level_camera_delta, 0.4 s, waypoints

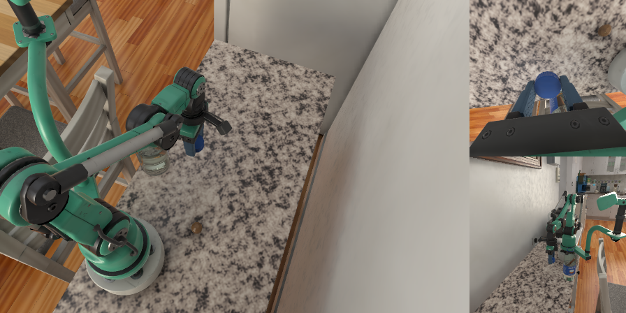R -49 594 368, 0 100 0, -31 0 -95, 36. Camera 1534, 5 87 49, 100 -6 0

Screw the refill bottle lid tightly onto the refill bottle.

R455401505500450499490
